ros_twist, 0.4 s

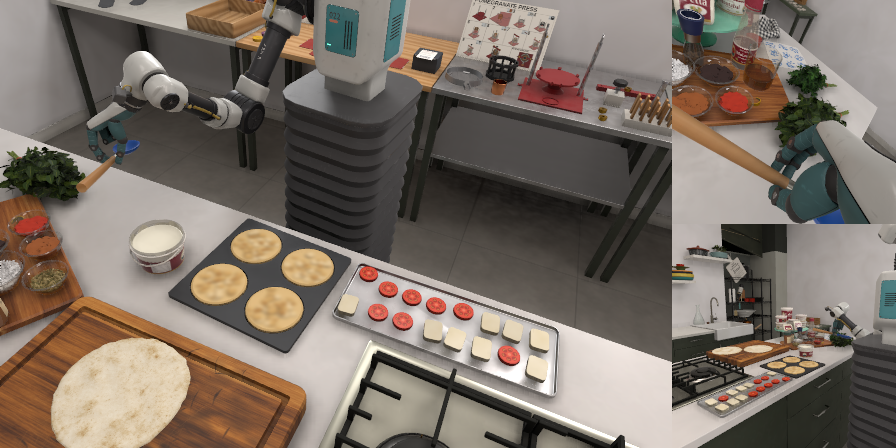R 522 -348 144, 17 13 -98, 48 -88 -4, 11, tips 15 32 124, 24 58 125, 6 59 125, -10 42 56, -22 42 51. Base. Camera 1087 539 758, -68 -35 -64, -50 87 6

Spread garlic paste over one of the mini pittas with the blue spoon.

twist: {linear: {x: -0.024, y: -0.111, z: 0.029}, angular: {x: 0.13, y: -0.28, z: 0.54}}
gripper: {position: 0.000}
thumb: {thumb_x: 0.000, thumb_y: 0.000, thumb_z: 0.000}
index: {index_x: 0.000, index_y: 0.000, index_z: 0.000}
middle: {middle_x: 0.000, middle_y: 0.000, middle_z: 0.000}
ring: {ring_x: 0.000, ring_y: 0.000, ring_z: 0.000}
little: {little_x: 0.000, little_y: 0.000, little_z: 0.000}
cmd_vel: {linear: {x: 0.000, y: 0.000}, angular: {z: 0.000}}
